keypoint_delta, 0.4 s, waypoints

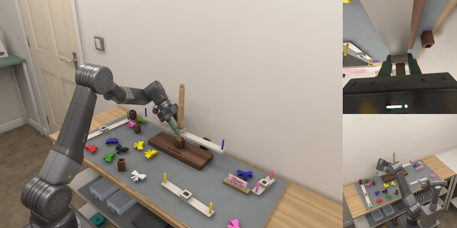R 51 639 1021, 54 72 -44, 62 1 78, 34. Base. Camera 773, 1 48 88, 100 -2 0

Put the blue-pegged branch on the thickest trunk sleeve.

R499534500506500507497499494 B500500500
